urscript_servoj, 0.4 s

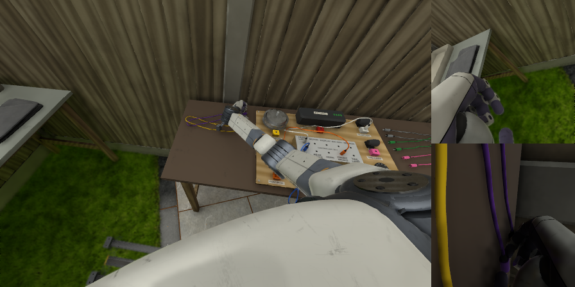R joints 36 17 -27 48 -32 -57 22, 676 -438 802, -7 -77 -64, 99 -10 1, 9, tips 16 30 106, 18 64 107, 7 44 74, -9 40 66, -22 40 59. L joints -19 63 51 125 73 -92 12, 389 469 1137, 1 0 -100, -100 1 -1, 10, tips 17 -29 107, 18 -65 108, 6 -43 74, -10 -40 66, -21 -40 59. Torso joints 774. Base. Head -22 55. Camera 115 -27 1475, 53 -22 -82, -38 -93 0
servoj([0.6336, 0.3006, -0.4746, 0.8307, -0.5562, -0.9925, 0.3779]) # right
rq_move(231) # right
set_thumb([0.016, 0.030, 0.106]) # right
set_index([0.018, 0.064, 0.107]) # right
set_middle([0.007, 0.044, 0.074]) # right
set_ring([-0.009, 0.040, 0.066]) # right
set_little([-0.022, 0.040, 0.059]) # right
servoj([-0.3263, 1.0928, 0.8878, 2.1779, 1.2792, -1.6051, 0.2094]) # left
rq_move(229) # left
set_thumb([0.017, -0.029, 0.107]) # left
set_index([0.018, -0.065, 0.108]) # left
set_middle([0.006, -0.043, 0.074]) # left
set_ring([-0.010, -0.040, 0.066]) # left
set_little([-0.021, -0.040, 0.059]) # left
set_torso([0.774])
set_base([0.000, 0.000, 0.0000])
set_head([-0.3871, 0.9589])

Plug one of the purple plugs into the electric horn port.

servoj([0.6356, 0.2981, -0.4758, 0.8180, -0.5555, -0.9863, 0.3811]) # right
rq_move(250) # right
set_thumb([0.018, 0.035, 0.107]) # right
set_index([0.018, 0.060, 0.108]) # right
set_middle([0.007, 0.044, 0.073]) # right
set_ring([-0.009, 0.041, 0.066]) # right
servoj([-0.3250, 1.0971, 0.8842, 2.1775, 1.2795, -1.6037, 0.2131]) # left
rq_move(228) # left
set_index([0.017, -0.064, 0.108]) # left
set_base([0.000, 0.000, 0.0002])
